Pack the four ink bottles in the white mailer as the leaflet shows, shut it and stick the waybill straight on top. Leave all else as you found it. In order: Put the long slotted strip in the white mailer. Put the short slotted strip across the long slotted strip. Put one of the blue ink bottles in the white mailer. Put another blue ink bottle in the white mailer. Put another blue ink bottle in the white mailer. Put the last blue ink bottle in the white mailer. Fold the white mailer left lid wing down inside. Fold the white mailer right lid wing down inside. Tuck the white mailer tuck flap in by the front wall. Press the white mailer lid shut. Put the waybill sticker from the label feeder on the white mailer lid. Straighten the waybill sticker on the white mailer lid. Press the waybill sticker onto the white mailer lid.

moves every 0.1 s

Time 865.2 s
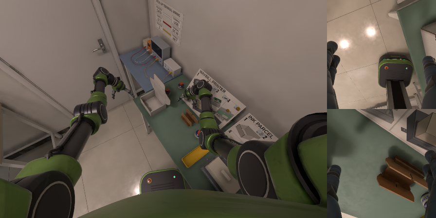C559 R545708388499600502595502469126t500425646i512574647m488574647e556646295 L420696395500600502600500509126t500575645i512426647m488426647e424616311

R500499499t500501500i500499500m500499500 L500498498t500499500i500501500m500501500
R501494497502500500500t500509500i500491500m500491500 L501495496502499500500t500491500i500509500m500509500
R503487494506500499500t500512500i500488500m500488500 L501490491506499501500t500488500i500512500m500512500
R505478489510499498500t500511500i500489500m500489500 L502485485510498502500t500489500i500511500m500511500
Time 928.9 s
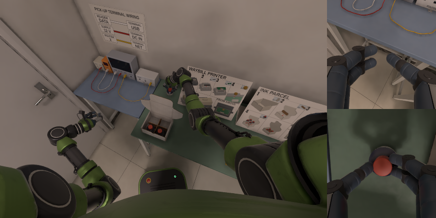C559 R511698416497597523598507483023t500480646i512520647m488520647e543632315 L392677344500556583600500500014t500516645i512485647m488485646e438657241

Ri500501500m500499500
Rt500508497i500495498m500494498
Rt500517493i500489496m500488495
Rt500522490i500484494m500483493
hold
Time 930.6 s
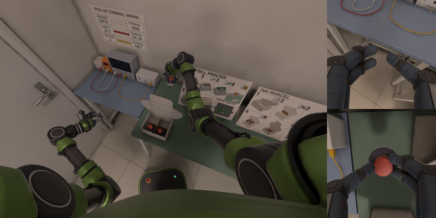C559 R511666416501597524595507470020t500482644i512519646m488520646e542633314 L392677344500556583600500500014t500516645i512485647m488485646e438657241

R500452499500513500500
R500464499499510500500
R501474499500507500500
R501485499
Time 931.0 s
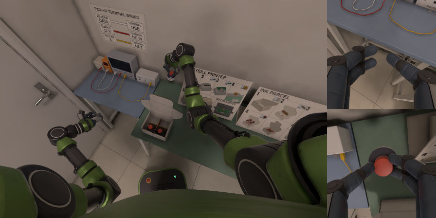C559 R511654416503597523591507459020t500482644i512519646m488520646e541631316 L392677344500556583600500500014t500516645i512485647m488485646e438657241

hold
hold
hold
hold
B497506494
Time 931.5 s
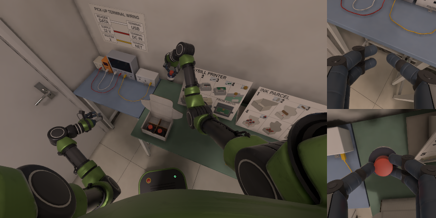C559 R511653416504597523591507458020t500482644i512519646m488520646e540631316 L392677344500556583600500500014t500516645i512485647m488485646e438657241

B492516482
B487527469
L497499496500500500500 B483537457
B479547448
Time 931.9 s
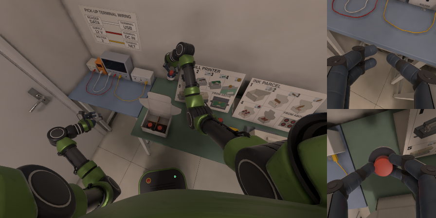C560 R510653416503597523591507458020t500482644i512519646m488520646e539631318 L391677343500556583600500500014t500516645i512485647m488485646e439657240

B476554440
B474559435
B474561432
B474560432
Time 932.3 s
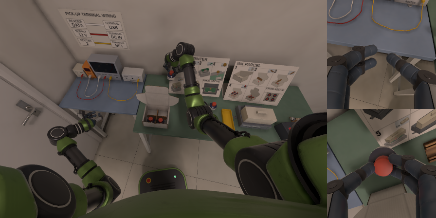C559 R511653416503597523591507458020t500482644i512519646m488520646e541631320 L392677344500556583600500500014t500516645i512485647m488485646e441657242

B476557434
L501500500 B477553440
B480547448
B483538458
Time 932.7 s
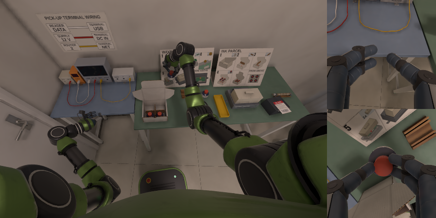C559 R511653417504597523591507458020t500482644i512519646m488520646e541631319 L392677345500556583600500500014t500516645i512485647m488485646e440657242

B487527469
B492515482
hold
hold
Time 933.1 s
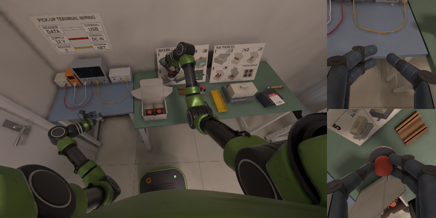C559 R512653417504597523591507458020t500482644i512519646m488520646e542631317 L393677345500556583600500500014t500516645i512485647m488485646e439657242

hold
R500498498t500518493i500484494m500482493
hold
hold
